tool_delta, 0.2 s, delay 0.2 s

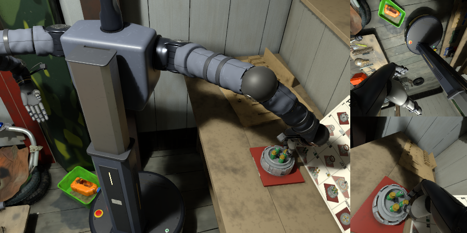R 422 902 768, 0 100 0, -5 0 100, 3, tips 15 34 124, 16 60 126, 7 45 63, -10 43 56, -22 42 51. L -582 886 992, 59 9 -80, 10 -99 -4, 96, tips 15 12 123, 21 -106 124, 4 -106 125, -13 -107 122, -28 -104 102. Base. Camera 1798, 0 69 73, 100 1 0

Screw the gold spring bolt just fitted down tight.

R500500502501500410505t500497500i500502499m500500500r500500500l500500500 L501501500 B500500500
